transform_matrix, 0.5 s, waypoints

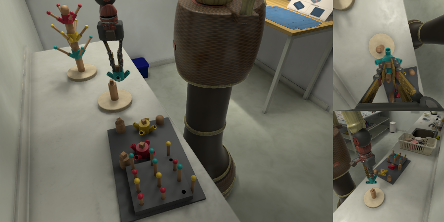R 467 123 215, -1 1 -100, -100 2 1, 14. Base. Camera 385 1003 697, -11 -75 -65, -99 15 -1
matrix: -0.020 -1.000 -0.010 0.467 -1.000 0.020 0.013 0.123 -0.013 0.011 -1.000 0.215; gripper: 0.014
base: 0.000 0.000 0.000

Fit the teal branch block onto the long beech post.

matrix: -0.006 -1.000 -0.011 0.477 -1.000 0.006 0.007 0.113 -0.007 0.011 -1.000 0.220; gripper: 0.000
